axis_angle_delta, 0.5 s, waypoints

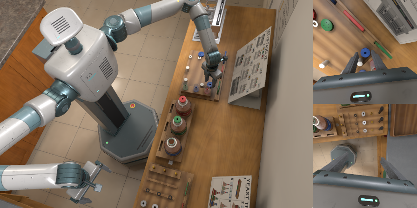R 427 -430 383, 0 0 -100, 0 -100 0, 128. L 550 414 56, 0 0 -100, 92 -40 0, 51. Base. Camera 819 -334 1345, -34 31 -89, 84 52 -14

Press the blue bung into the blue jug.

right position: 0.0 0.0 0.0; rotation: 0.15 -0.99 0.04 0.1
left position: 0.0 0.0 -1.6; rotation: -0.21 -0.95 -0.22 0.1
base: 0.0 0.0 0.0
